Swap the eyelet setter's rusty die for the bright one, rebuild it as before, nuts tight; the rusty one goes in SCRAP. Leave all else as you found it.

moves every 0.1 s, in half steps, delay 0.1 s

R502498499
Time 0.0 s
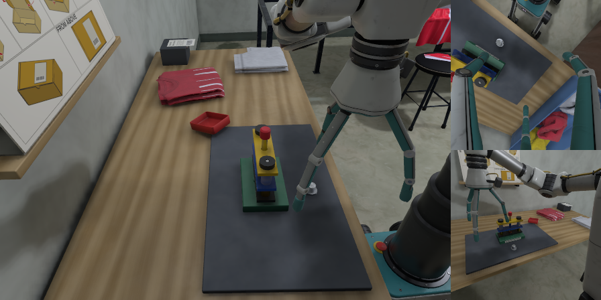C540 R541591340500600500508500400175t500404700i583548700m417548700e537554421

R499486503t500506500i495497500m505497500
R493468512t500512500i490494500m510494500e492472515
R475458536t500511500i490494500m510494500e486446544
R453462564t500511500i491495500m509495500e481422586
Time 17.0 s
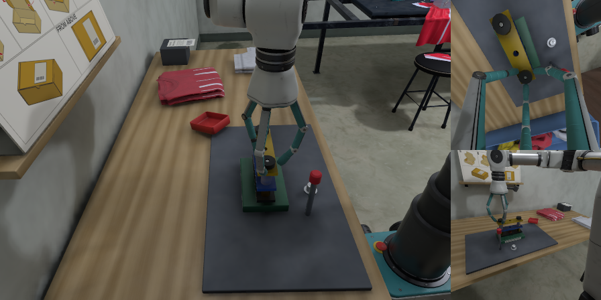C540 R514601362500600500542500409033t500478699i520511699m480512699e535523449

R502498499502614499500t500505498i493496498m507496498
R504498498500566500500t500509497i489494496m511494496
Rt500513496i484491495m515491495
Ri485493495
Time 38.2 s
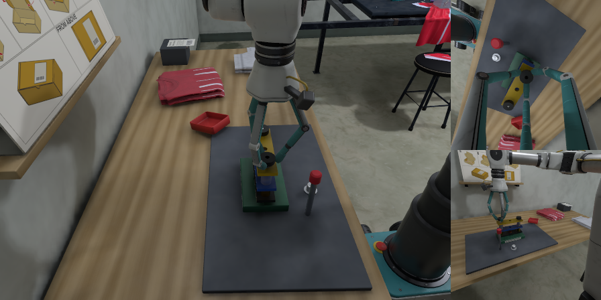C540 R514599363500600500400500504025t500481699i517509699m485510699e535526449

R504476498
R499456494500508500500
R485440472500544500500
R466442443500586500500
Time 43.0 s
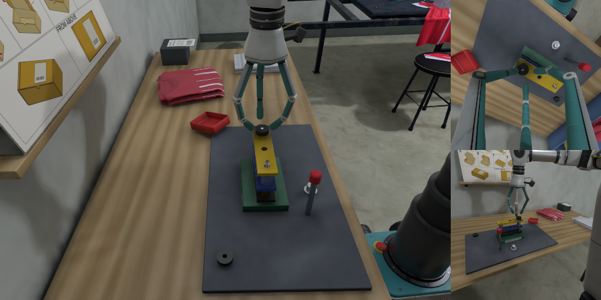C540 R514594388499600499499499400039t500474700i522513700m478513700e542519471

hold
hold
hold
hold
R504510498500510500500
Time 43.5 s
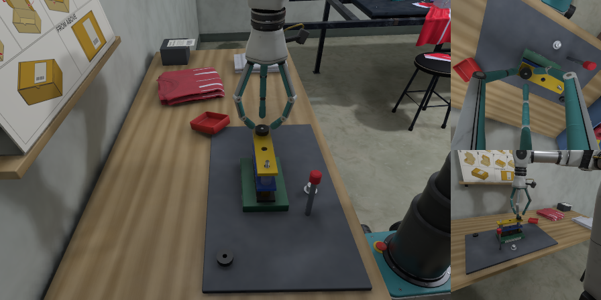C540 R514595390500600500493500400039t500474700i522513700m478513700e543520474

R504522498500520500500
R504530498500520500500
R501528497t500504500i497498500m503499500
R501520497t500506500i492495500m508496500e500502500
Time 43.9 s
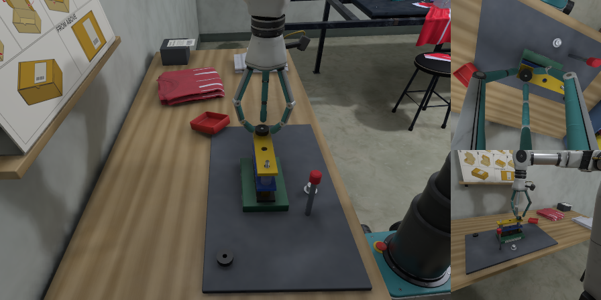C540 R514599390500600500484500401039t500474700i522513700m478513700e543521474

Rt500506500i495497500m505497500e501500502
R502504499t500506500i495497500m505497500
Rt500506498i492496498m507496498
Rt500516494i479488492m520488492
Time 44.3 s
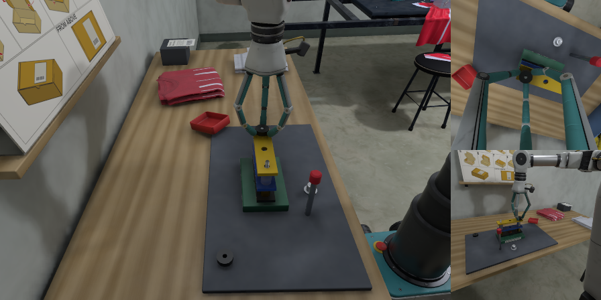C540 R514601390500600500483500401027t500480700i517510700m483510700e543521474

Rt500525489i468481484m532481484
Rt500527489i465480483m534480483
R501500497t500523492i470484486m530482486
Rt500519494i474487489m526484489
Rt500521493i470485487m529482487
R501500497500496500500t500525490i465482483m534480483
R501500497500488500500
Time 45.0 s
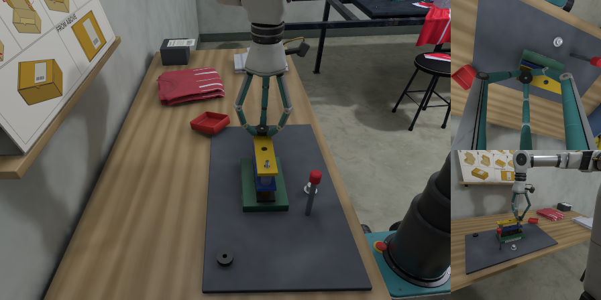C540 R514601390500600500483500401024t500482698i516509699m484510699e543521474

R501500497500474500500
R501498497500454500500i466483484
R501498497500438500500
R501498497500428500500
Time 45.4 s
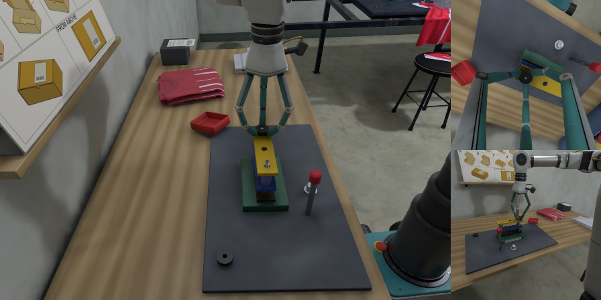C540 R514601390500600500494500400024t500482698i515509699m484509699e543522474

R501498497501424502500
R501498497501422502500
R501498497501434502500
hold
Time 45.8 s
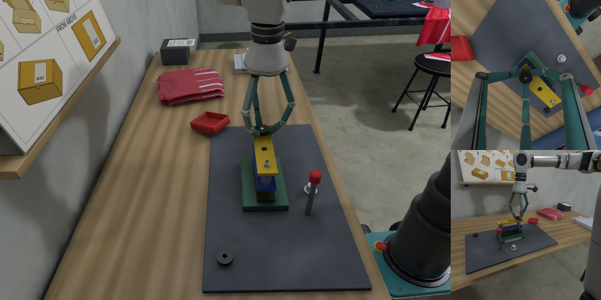C540 R514601390500600500533500406024t500482698i516509699m484510699e543523474

hold
R503500496502492499500
hold
hold
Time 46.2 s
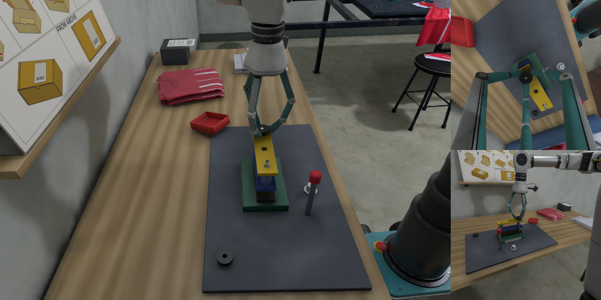C540 R514601390500600500550500413024t500482698i516509699m484510699e543523474

hold
R503498496500452500500t500523492i468485485m532482485
R503498496500406500500t500519494i472488488m528485488e502502504
R503498496500366500500t500516495i475489490m525487489
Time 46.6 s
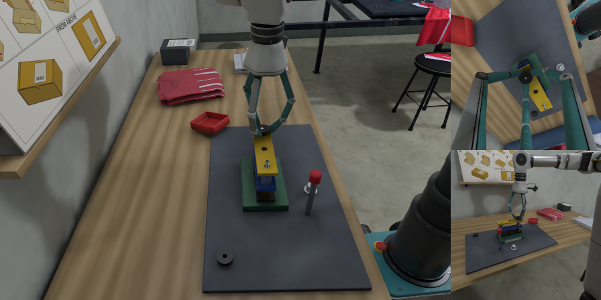C540 R514601390500600500554500416024t500482698i515509699m484510699e543523474

R503498496500350500500t500515496i477490492m523488491
R503500496500346500500t500513496i479491492m521489491
R503500496500344500500t500513497i480492493m520490493
R503500496500344500500t500512497i481493493m519491493e502502504
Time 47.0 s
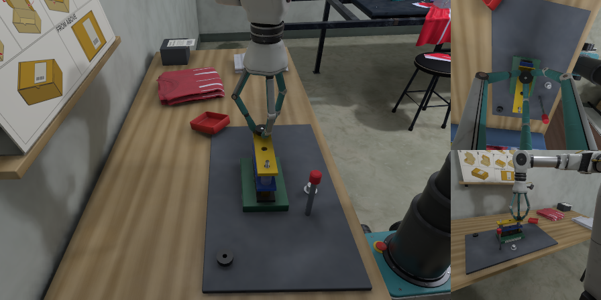C540 R514601390500600500597500475024t500481699i516509699m483509699e543524474

R503498496500342500500i482493494
R503498496500342500500
R505500496500342500500t500511497i483493494m518492494
R505500496500344500500
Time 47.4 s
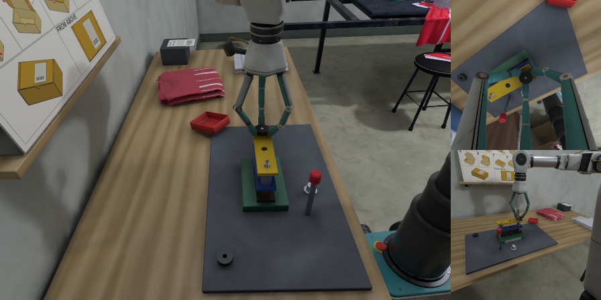C540 R514601390500600500583500556025t500481699i516510699m483510699e543524474

R505500497500344500500
R504500498500344500500
R504500498500344500500t500510497e502502504
R504500498500344500500
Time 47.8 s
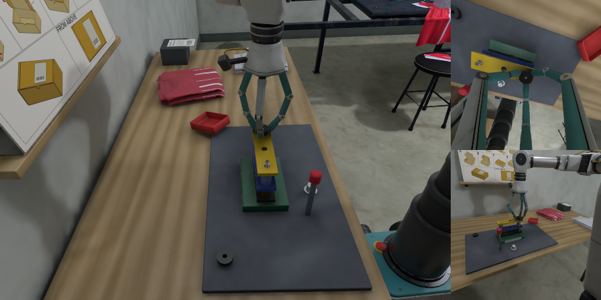C540 R514601390500600500512500599025t500481699i516510699m483510699e543525474

R504498498500344500500
R504500500500344500500
R504500500500344500500
R504500500500344500500
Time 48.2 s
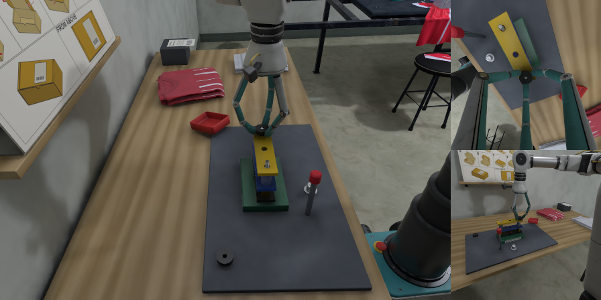C540 R514601390500600500434500575025t500482699i516510699m483510699e543525474

R502498499500344500500
R502498499502344499500e500500500
R502498499502344499500
R502500499500344500500
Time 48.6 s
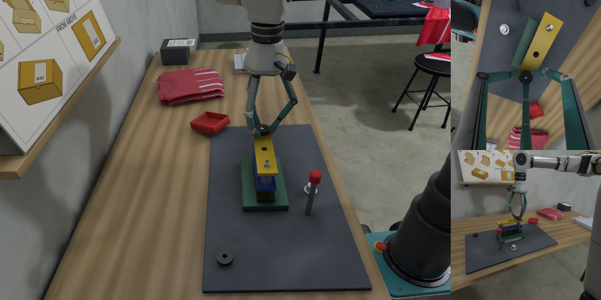C540 R514601390500600500400500499025t500481699i516510699m483510699e543527474

R502500499500360500500t500507498i487494496m514494495
R502500499500442500500t500503500i496498499m505498499
R502500499500534500500t500499500i501500500m500501500
R502500499500610500500t500499500i501501500m499501500e501498502
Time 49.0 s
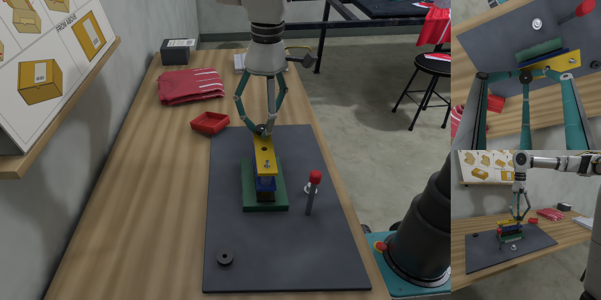C540 R514601390500600500426500433026t500481699i516510699m483510699e543527474

R502500499500646500500t500498500i501502500m498500500
R502498499500660500500t500498500i501502500m498500500
R501496497500662500500t500496500i504502500m496501500
R501496497500662500500t500496500
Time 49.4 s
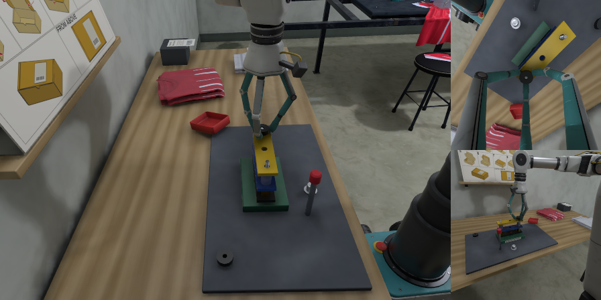C540 R514601390500600500400500503032t500478699i519512700m480512699e543527474

R501498497500662500500e501494502
R504498498500664500500i501500500
R504498498500664500500t500499500i501500500
R504498498500664500500
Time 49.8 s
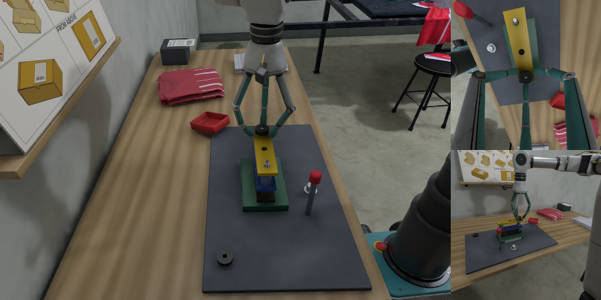C540 R514601390500600500431501572038t500475699i522513700m477513700e543526474

R502498499502662499500
R502498499502662499500e502496504
R501498497502662499500
R503498496501664502500
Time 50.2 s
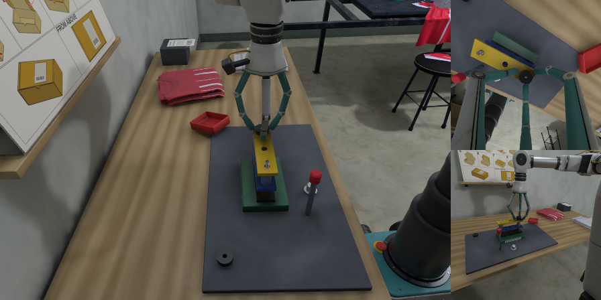C540 R514601390501600500513500599039t500474699i523513700m477513700e543526474

R503498496501664502500
R504498498501664502500e503496505
R502498499500662500500
R502498499500662500500
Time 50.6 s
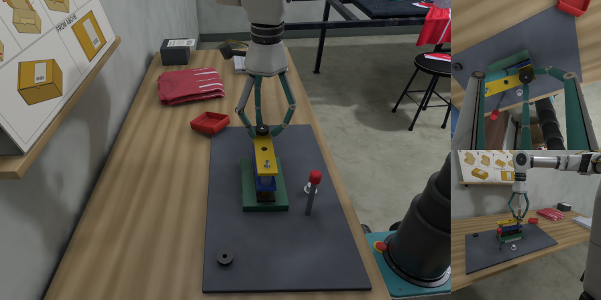C540 R514601390500600500586500552039t500474699i523513700m477513700e543525474

R501498497500662500500e502494504
R503498496500664500500
R503498496500664500500
R504498498500664500500
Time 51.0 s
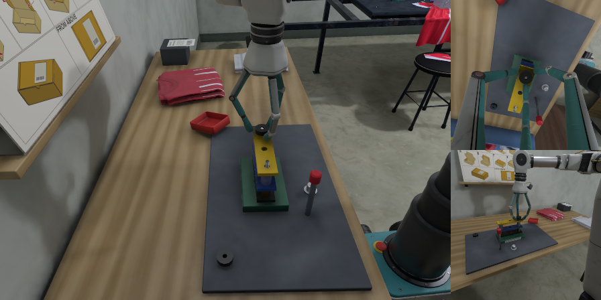C540 R514601390500600500594500466039t500474699i523513700m477513700e543524474

R502498499500662500500t500502500i498498500m503499500e502490499
R502496499500662500500t500508500i493496500m507496500
R502496499500654500500t500501500i498499500m502499500
R504498498500614500500t500505499i493496498m507496498
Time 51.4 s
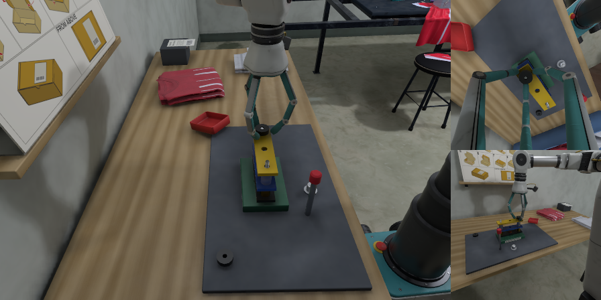C540 R514601390500600500533500406033t500477699i520511700m481511700e543522474

R502500499500566500500t500509497i488493496m512493496
Rt500513496i484491494m516490494
Rt500507499i489495497m510493497
Rt500506499i489496497
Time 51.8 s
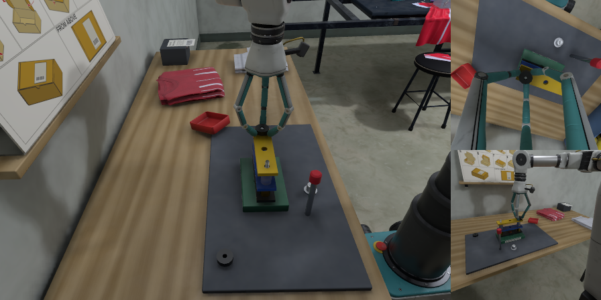C540 R514601390500600500484500401025t500481698i517508699m484510699e543522474

hold
R502498499500474500500i489497497m509492497
R502498499500426500500
R502498499500382500500
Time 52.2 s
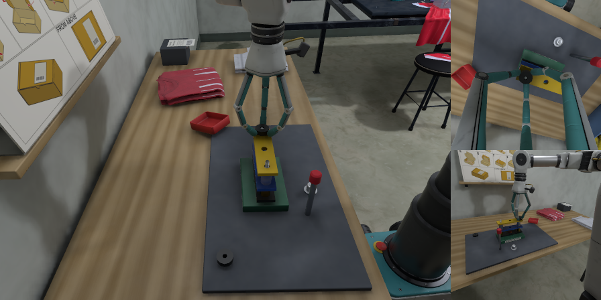C540 R514601390500600500486500401026t500481699i517509699m484510699e543522474

R501498497500354500500t500507498i489495497m512493496
R501498497500342500500t500508497i488493496m514493495e500502500
R501498497500338500500t500510497i486492495m516492494
R503496496500336500500
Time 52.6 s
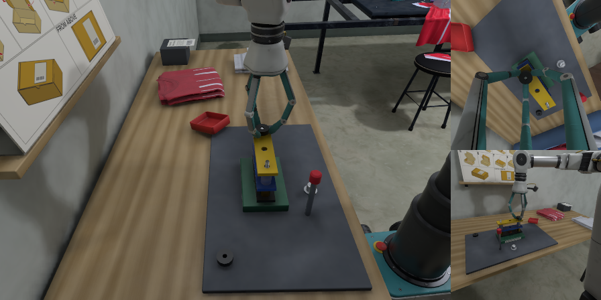C540 R514601390500600500552500415026t500481699i516510699m483510699e543523474

R503496496500336500500
R503496496500336500500i485493495
R503498496500338500500
R504498498498338501500
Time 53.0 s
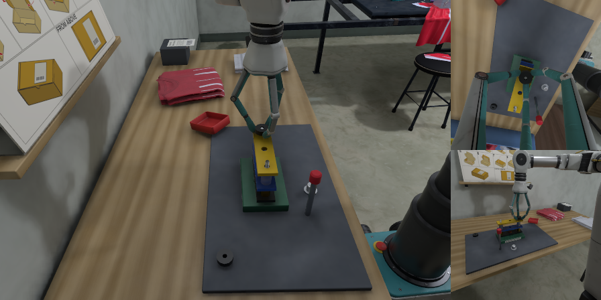C540 R514601390500600500599500488025t500481698i516509699m483510699e543524474

R504496498498338501500e502502504
R504496498498336501500
R504496498501336502500
R503496496501336502500
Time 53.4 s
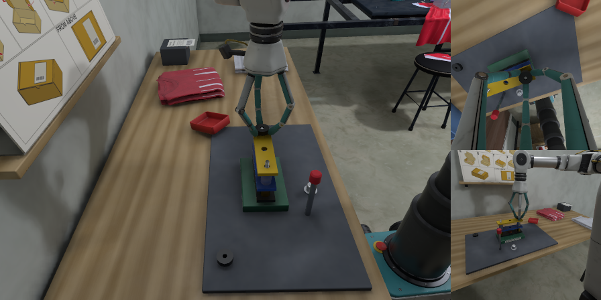C540 R514601390500600499572500569025t500481699i516509699m483510699e543524474

R504498498500336500500
R504498498500336500500
R504498498500336500500
R504496498500338500500e501500502
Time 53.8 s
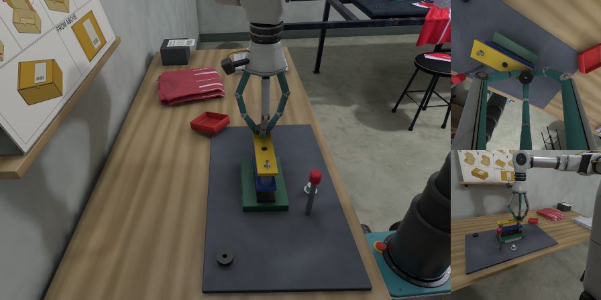C540 R514601390500600500491500600025t500481698i516509699m483510699e543526474

R504496498500338500500
R504496498500338500500
R504498498500336500500
R504498498500336500500
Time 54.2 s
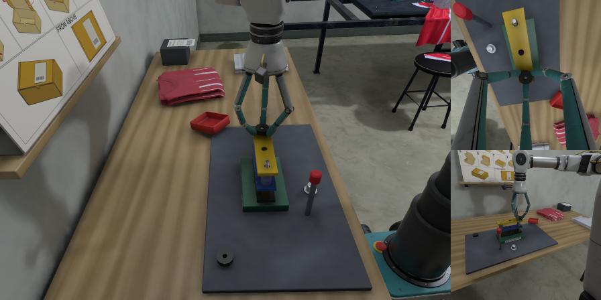C540 R514601390500600500417500556025t500481698i516509699m483510699e543526474

R502496499500336500500
R502496499500336500500e502502504
R502496499500336500500m516493494
R502496499500390500500t500505499i493496498m508496498
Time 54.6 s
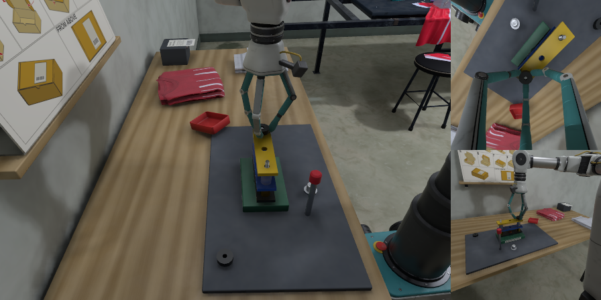C540 R514601390500600500404500470025t500481698i516509699m483510699e543527474

R502498499500486500500t500501500i499500500m500500501
R502498499500576500500t500499500i501501500m499500500
R502498499500632500500t500499500i501501500m499501500
R502498499500652500500t500498499i501502499m498500499e501494502
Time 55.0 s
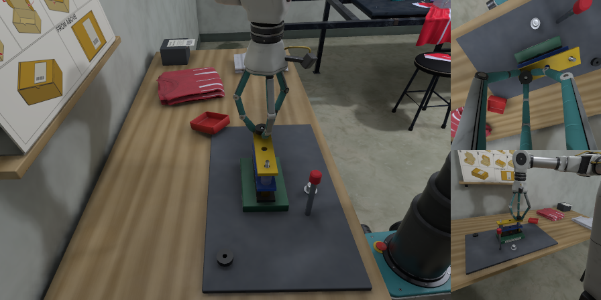C540 R514601390500600500412500452029t500480699i518510699m482511700e543527474

R502498499500660500500t500497500i501502500m498501500
R504496498500662500500t500497500i502501500m497501500
R504496498500664500500i503501500
R502498499500662500500
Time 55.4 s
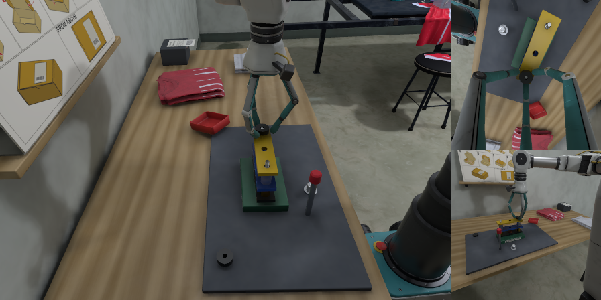C540 R514601390500600500403500525034t500477699i519512699m480512699e543526474

R501498497500662500500t500499500i502501500e502498504
R501498497500662500500t500499501
R503498496500664500500t500499501m499501500
R504498498502664499500
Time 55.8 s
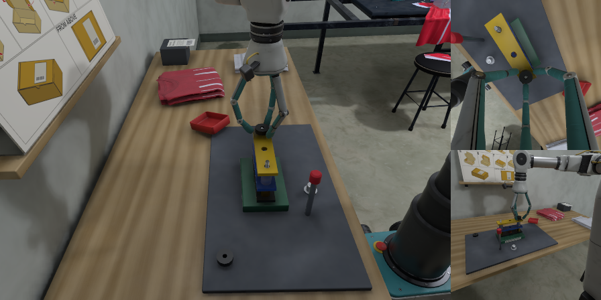C540 R514601390500600499469501595038t500475699i522513699m478512699e543526474

R504498498502664499500t500499500e502496504
R502498499502662499500
R501498497500662500500
R502498499500662500500e503494505
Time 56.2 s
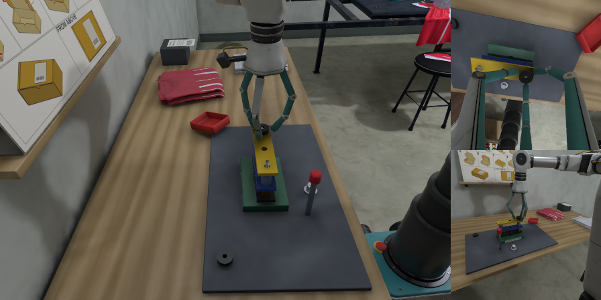C540 R514601390500600500545500589039t500474700i522513699m477513699e543525474

R502498499500664500500
R504498498500664500500
R503496496500664500500
R503498496502662499500e500494500
